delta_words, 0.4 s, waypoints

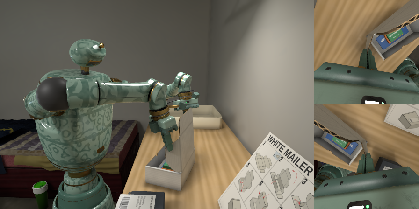R 39 312 669, 24 97 6, 47 -6 -88, 2. L 148 314 930, 12 97 -21, -96 6 -28, 2. Base. Camera 502, 0 23 97, 100 1 0

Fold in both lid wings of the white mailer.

R left 19 down 12 away 40 tipaway 3 cw 41 tipright 9 close 1 L left 41 down 11 near 15 tipnear 8 ccw 41 tipright 5 close 2 B500500500
